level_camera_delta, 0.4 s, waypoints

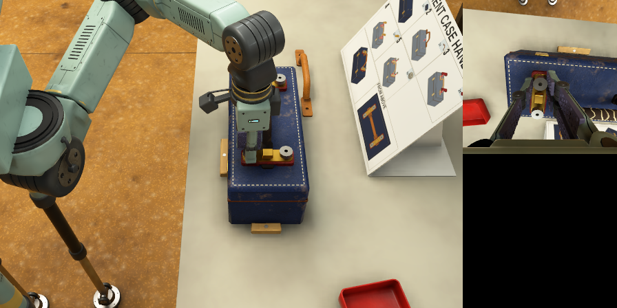R 26 674 548, 0 100 0, -7 0 100, 23. Base. Camera 1639, -1 78 62, 100 1 0

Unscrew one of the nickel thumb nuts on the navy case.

R500500500500422500510
